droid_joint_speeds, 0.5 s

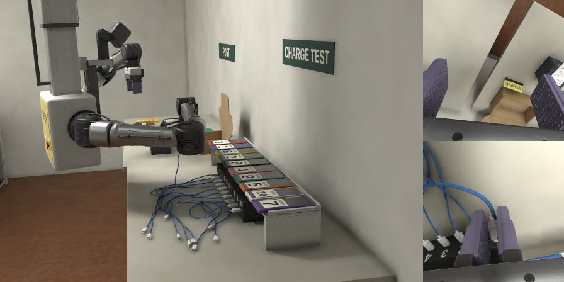R joints 86 42 -77 119 92 -101 100, 442 -160 135, -1 -1 -100, 40 91 -1, 12. L joints 123 51 -79 124 129 -107 81, 330 207 347, 0 0 -100, 0 100 0, 94. Torso joints 256. Base. Camera -247 -1973 613, 39 89 -23, 91 -41 -3

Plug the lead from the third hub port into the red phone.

[0.01, -0.41, -0.05, -0.52, -0.12, 0.01, -0.42, 1.00, 0.00, 0.00, 0.00, 0.00, 0.00, 0.00, 0.00, 0.00, 0.001, 0.000, 0.000, 0.000]
